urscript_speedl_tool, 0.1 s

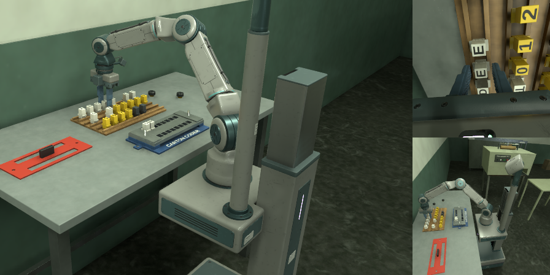R -349 677 1693, -1 100 0, 81 1 -59, 36. Base. Camera 723, 3 43 90, 100 -7 0

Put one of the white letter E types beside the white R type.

speedl(in_tool([0.005, -0.004, 0.002, 0.00, 0.00, 0.00]), a=5)
rq_move(172)
set_base([0.000, 0.000, 0.00])
